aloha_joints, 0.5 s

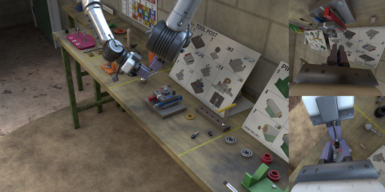R joints -38 1 -39 107 12 -84 75, -9 54 192, -42 39 -82, 67 74 1, 25. L joints -29 35 -77 91 -101 -41 106, -37 79 149, 60 -56 -57, 68 73 0, 6. Torso joints 710. Base. Camera -717 -904 818, 47 69 -55, 82 -57 -1
[-0.502, 0.608, -1.337, 1.595, -1.763, -0.717, 1.851, 0.06, -0.656, 0.013, -0.688, 1.861, 0.212, -1.459, 1.308, 0.27, 0.710, 0.000, 0.000, 0.000]

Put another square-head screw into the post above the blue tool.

[-0.502, 0.608, -1.337, 1.595, -1.764, -0.717, 1.852, 0.00, -0.657, 0.013, -0.688, 1.859, 0.212, -1.457, 1.307, 0.00, 0.710, 0.000, 0.000, 0.000]
